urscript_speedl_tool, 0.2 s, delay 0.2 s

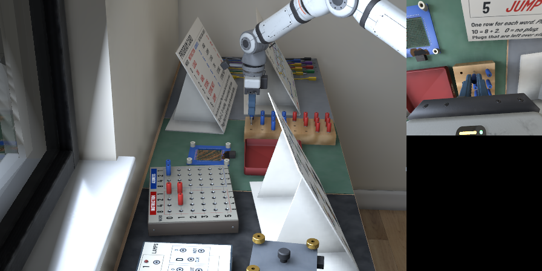R 148 796 1863, -1 100 0, 10 0 99, 12. Base. Camera 880, 0 43 90, 100 0 0

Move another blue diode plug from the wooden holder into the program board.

speedl(in_tool([0.076, -0.171, -0.096, -0.01, -0.01, -0.10]), a=5)
rq_move(255)
set_base([0.000, 0.000, 0.00])
